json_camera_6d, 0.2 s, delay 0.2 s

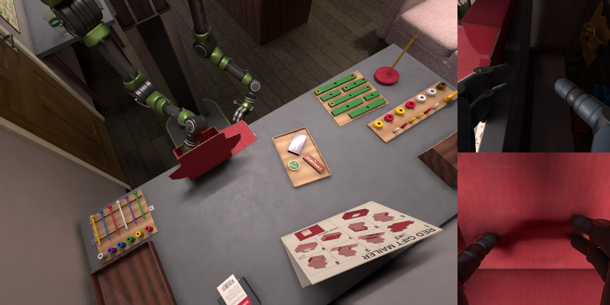R -143 34 1121, 20 47 86, 77 -62 16, 79, tips 0 -49 145, 12 47 147, -12 47 146. L 46 -168 1283, -49 81 -31, 11 41 90, 45, tips 0 31 145, 12 -30 147, -12 -30 147. Base. Camera 1813, -11 -41 -91
{"right": {"position": [-0.143, 0.034, 1.121], "rotation": [-0.607, -0.627, 0.489, 0.769, -0.620, 0.159], "gripper": 0.079, "thumb": [0.000, -0.049, 0.145], "index": [0.012, 0.047, 0.147], "middle": [-0.012, 0.047, 0.146]}, "left": {"position": [0.046, -0.168, 1.283], "rotation": [-0.865, -0.408, 0.292, 0.110, 0.413, 0.904], "gripper": 0.045, "thumb": [0.000, 0.031, 0.145], "index": [0.012, -0.030, 0.147], "middle": [-0.012, -0.030, 0.147]}, "base": [0.000, 0.000, 0.000]}

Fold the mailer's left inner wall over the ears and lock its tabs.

{"right": {"position": [-0.142, 0.039, 1.131], "rotation": [-0.603, -0.627, 0.493, 0.775, -0.607, 0.175], "gripper": 0.085, "thumb": [0.000, -0.051, 0.145], "index": [0.012, 0.054, 0.148], "middle": [-0.012, 0.048, 0.146]}, "left": {"position": [0.063, -0.159, 1.237], "rotation": [-0.854, -0.427, 0.297, 0.121, 0.391, 0.912], "gripper": 0.045, "thumb": [0.000, 0.032, 0.145], "index": [0.012, -0.031, 0.147], "middle": [-0.012, -0.031, 0.147]}, "base": [0.000, 0.000, 0.000]}
